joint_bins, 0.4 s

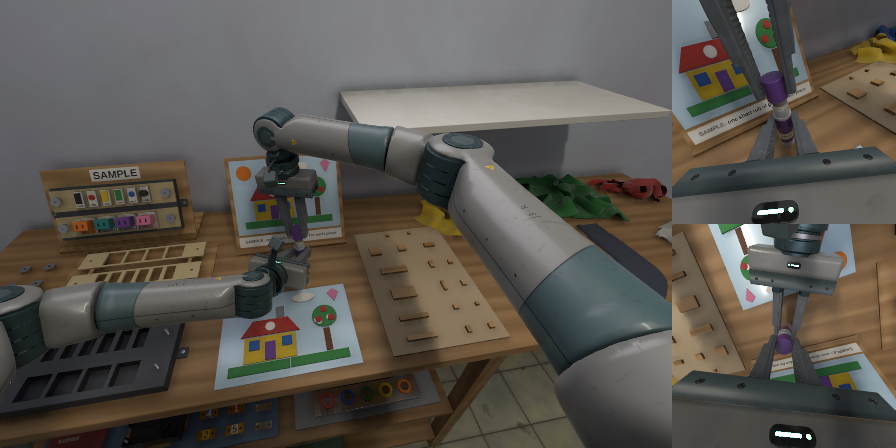R joints 90 10 -88 67 -92 96 -95, 703 -37 930, -4 -7 -100, 46 88 -8, 28. L joints 70 25 -99 108 0 -58 -93, 707 -43 853, 81 -41 -43, -46 -89 0, 27. Torso joints 669. Base. Head -12 39. Camera 140 -18 1405, 76 -16 -63, -21 -98 0

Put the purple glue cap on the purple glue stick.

127 115 121 109 127 137 122 0 128 128 128 128 128 128 128 1 128 128 128 128 128 128
